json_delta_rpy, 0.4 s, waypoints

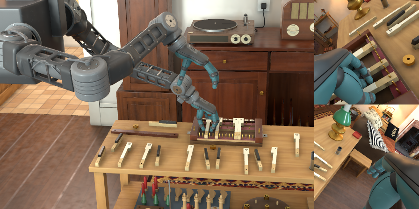R 587 -60 406, 0 0 -100, 100 0 0, 96, tips 15 -12 123, 21 106 124, 4 106 125, -13 107 122. L 584 349 45, 3 0 -100, -100 -4 -3, 18, tips 15 -30 125, 24 -63 126, 6 -63 125, -10 -41 65. Base. Camera 768 -1673 1019, -18 90 -39, 98 18 -4

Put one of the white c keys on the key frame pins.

{"left": {"position": {"x": -1.4, "y": -1.9, "z": 19.0}, "grip": 0.20, "thumb": {"thumb_x": 0.0, "thumb_y": 0.5, "thumb_z": 0.0}, "index": {"index_x": 0.0, "index_y": -2.0, "index_z": 0.0}, "middle": {"middle_x": 0.0, "middle_y": -2.0, "middle_z": 1.0}, "ring": {"ring_x": 0.0, "ring_y": 0.2, "ring_z": 1.5}}, "base": {"forward": -0.1, "left": 0.0, "turn_left": 0.0}}
